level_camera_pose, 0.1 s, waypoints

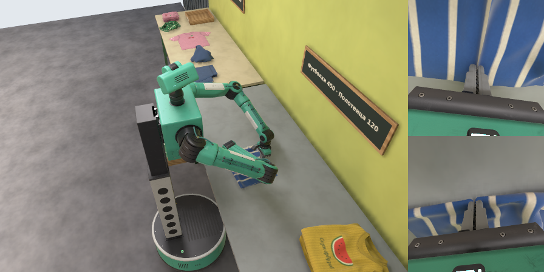R 102 1483 1283, 10 99 3, -33 0 94, 2. L 301 1482 1356, -9 100 -4, -33 0 94, 2. Base. Camera 2297, -4 68 74, 100 6 0
R525871571510599503467500594002 L575871589491600496467500594002 B500500500

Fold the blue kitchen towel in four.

R525871570510600502468501595001 L575871589491600496466500594000
